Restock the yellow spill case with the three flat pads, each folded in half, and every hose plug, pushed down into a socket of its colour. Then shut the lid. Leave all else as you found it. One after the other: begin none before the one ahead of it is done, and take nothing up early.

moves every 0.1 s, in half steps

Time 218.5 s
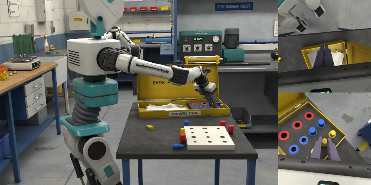C513 R609636730543582537565500424018e548572638 L492619741500600500499500600003e461531807

R500520500
R500520500
hold
hold
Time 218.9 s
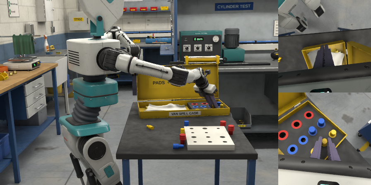C513 R609637730544581538565500424018e547573638 L492619741500600500499500600003e461531806

R498508498
R498502498
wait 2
R500500500500500500515
hold
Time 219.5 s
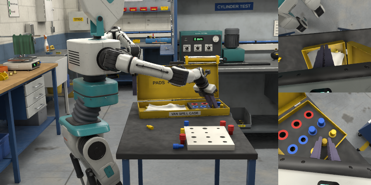C513 R609637730544582538565500424018e548573638 L492619741500600500499500600003e461531806

hold
hold
hold
hold
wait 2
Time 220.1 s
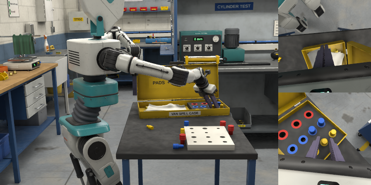C513 R609637730544582537565500424033e547573638 L492619741500600500499500600003e461531806

R498486500500500500509
R496472498
R497460488
R500454472
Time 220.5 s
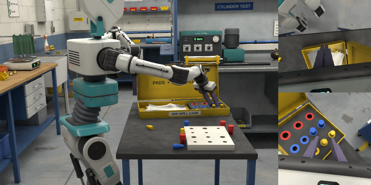C513 R608632729544582538565500424042e548570636 L492619741500600500499500600003e461531807

R503458446
R500472424e488474429
R499488414e482478424
R499496412e474490424
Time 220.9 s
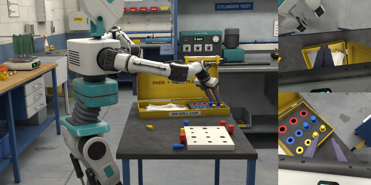C513 R609625714544581538565500424042e545566622 L492619741500600500499500600003e461531807

R497504411e470494427
R497504411
R495504411
R498504409
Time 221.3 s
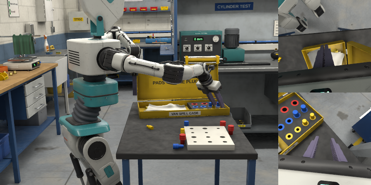C513 R608626694544582538565500424042e538564606 L492619741500600500499500600003e461531807

R497506411
R495508411
R495508411
R495512413
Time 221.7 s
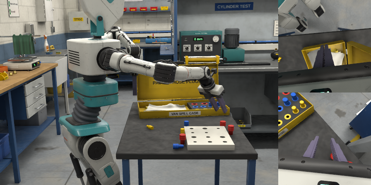C513 R607627674544582538565500424042e528560593 L492619741500600500499500600003e461531807

R495520421
R496530433
R498540458
R502544482
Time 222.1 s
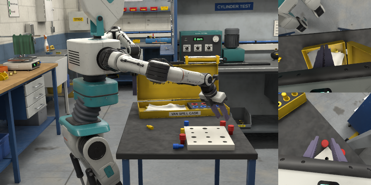C513 R606633660544582538565500424042e522558587 L492619741500600500499500600003e461531807

R502538496
R502526502
R502512502
hold
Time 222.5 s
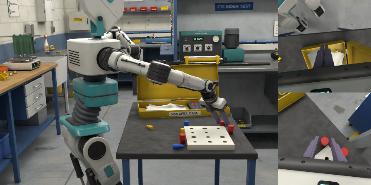C513 R607639660544582538565500424042e523560588 L492619741500600500499500600003e461531807

hold
R500500500500500500460
R500500500500500500460
R500500500500500500460
hold
R500500500500500500472
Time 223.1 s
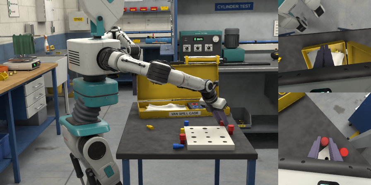C513 R607639660544582537565500424027e523560588 L492619741500600500499500600003e461531806

hold
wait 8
R500486502
R500470502
R501454508
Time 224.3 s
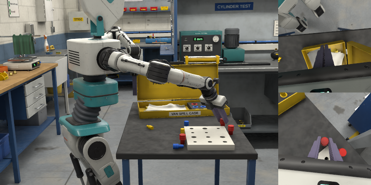C513 R607635660544582537565500424027e523559588 L492619741500600500499500600003e461531806

R502442518
R503438538
R505440559
R508460577
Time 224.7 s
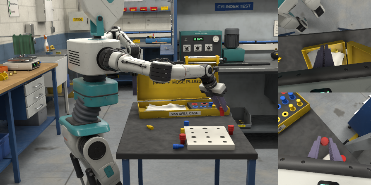C513 R608622670544582537565500424027e525559590 L492619741500600500499500600003e461531806

R509482587e548510550
R510494591e547512556
R510498591e547514562
R508500591e545512566
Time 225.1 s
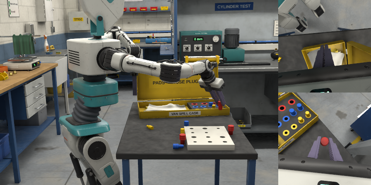C513 R610621690543582537565500424027e536562602 L492619741500600500499500600003e461530806

R508498593e540512568
R508500593e538512573
R508498591e534508575
R508498591
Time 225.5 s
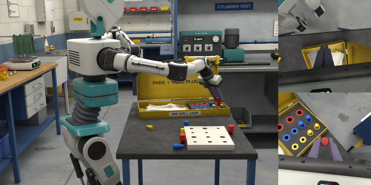C513 R612620711543582537565500424027e544564619 L492619741500600500499500600003e461531806

R508498591
R508498591
R508500591
R508500591
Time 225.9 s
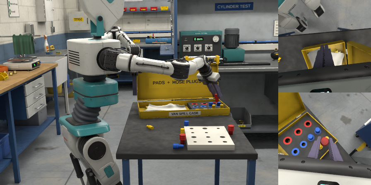C513 R614621732543582537565500424027e549565638 L492619741500600500499500600003e461531806

R508498591
R510498591
R510502591
R509510585
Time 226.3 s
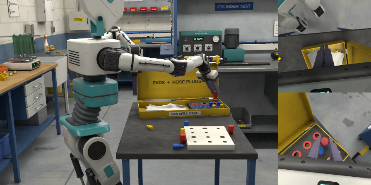C513 R616621752543582537565500424027e548565659 L492619741500600500499500600003e461531806

R508520573
R505530555
R503536536
R502532518
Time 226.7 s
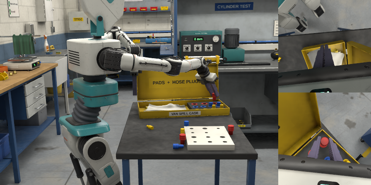C513 R616628763543582537565500424027e543567676 L492619741500600500499500600003e461531806

R501524506
R502512502
hold
R500500500
hold
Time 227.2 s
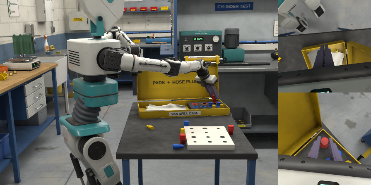C513 R617630763544582538565500424027e542568678 L492619741500600500499500600003e461531806

hold
R502502498
R502506498
R500510500
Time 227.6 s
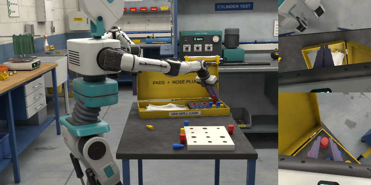C513 R617631763544582538565500424027e542569678 L492619741500600500499500600003e461531807

R500512500
R500516500
R500518500
R500518500
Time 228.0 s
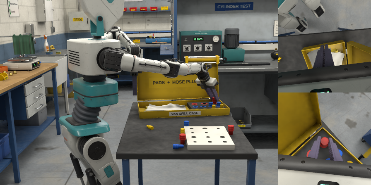C513 R617635763544582538565500424027e542570679 L492619741500600500499500600003e461531807

R500518500
R500520500
R500518500
R500512500
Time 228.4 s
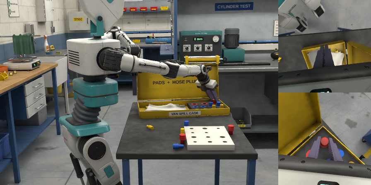C513 R617637763544581538565500424027e541571680 L492618741500600500499500600003e461531806

hold
R500506500
R500502498
R498500500
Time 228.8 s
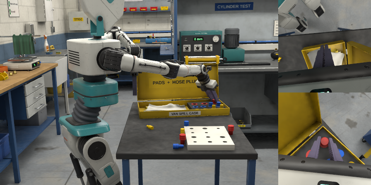C513 R617637763544582538565500424027e541571680 L492619741500600500499500600003e461531806

hold
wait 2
R502500498500500500515
hold
hold
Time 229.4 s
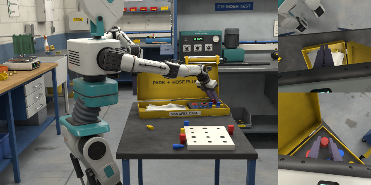C513 R617637763544582538565500424027e541571680 L492619741500600500499500600003e461531806

hold
hold
hold
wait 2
R498486500
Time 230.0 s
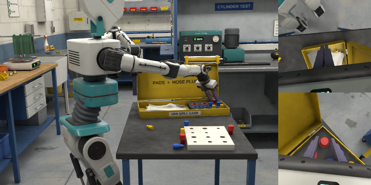C513 R617637763544582538565500424042e541571680 L492619741500600500499500600003e461531806

R496472498
R497458488
R498452476
R500456450500502502500
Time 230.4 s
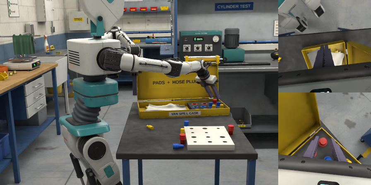C513 R616629760544582538565500424042e544568673 L492619741500600500499500600003e461531807

R500468426500506502500
R501482414500508500500
R500496410500510500500
R498502409500510502500
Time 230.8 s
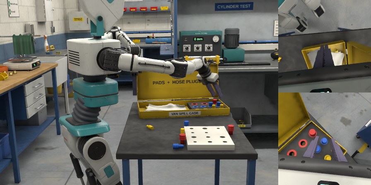C513 R616624742546581535560500420042e549567653 L492619741500600500499500600003e461531807

R498502409500510502500
R498502407500510502500
R498504409500510502500
R500502410500512500500e490488427
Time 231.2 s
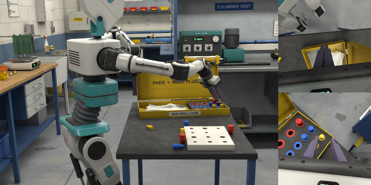C513 R616624724548582532555500416042e548567634 L492619741500600500499500600003e461531807

R500502410498512500500e486490431
R498502409500510502500e482496432
R496504409500510502500e478492432
R498502409500510500500
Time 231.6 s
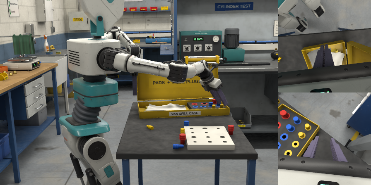C513 R616625704551582528548500412042e544565618 L492619741500600500499500600003e461531807

R498502409500510500500
R498504409500510502500
R498504409498510502500
R495502411498510500500
